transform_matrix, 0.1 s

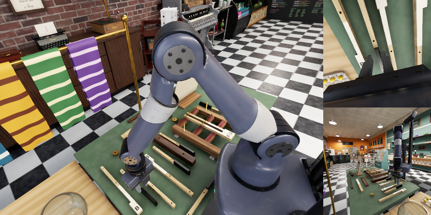R 444 124 59, 0 0 -100, -41 -91 0, 24. Base. Camera 224 410 712, 28 -74 -61, -95 -31 -6
matrix: 0.912 -0.410 0.000 0.444 -0.410 -0.912 -0.002 0.124 0.001 0.002 -1.000 0.059; gripper: 0.024
base: 0.000 0.000 0.000

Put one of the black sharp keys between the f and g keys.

matrix: 0.912 -0.410 0.000 0.444 -0.410 -0.912 -0.002 0.123 0.001 0.002 -1.000 0.058
